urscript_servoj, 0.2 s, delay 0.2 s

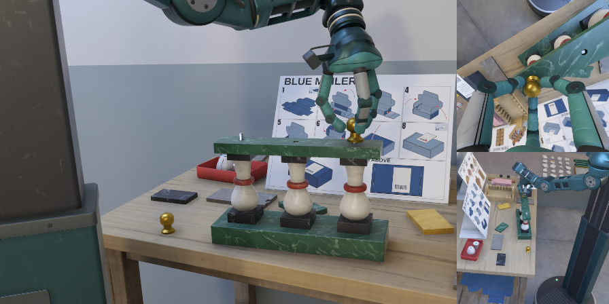R joints 80 53 45 -42 -106 -81, 97 -548 233, -4 -4 -100, 99 -13 -4, 31, tips 0 -25 151, 20 12 151, -21 12 151. Torso joints 825. Base. Camera -714 -151 428, 95 -20 -25, -22 -97 -6
servoj([1.3964, 0.9196, 0.7903, -0.7410, -1.8458, -1.4098])
rq_move(201)
set_thumb([0.000, -0.025, 0.151])
set_index([0.020, 0.012, 0.151])
set_middle([-0.021, 0.012, 0.151])
set_torso([0.825])
set_base([0.000, 0.000, 0.0000])

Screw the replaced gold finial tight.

servoj([1.4206, 0.6773, 1.2831, -0.6149, -1.5272, -2.1549])
rq_move(194)
set_thumb([0.000, -0.026, 0.152])
set_index([0.021, 0.012, 0.152])
set_middle([-0.022, 0.012, 0.152])
set_base([0.000, 0.000, 0.0002])
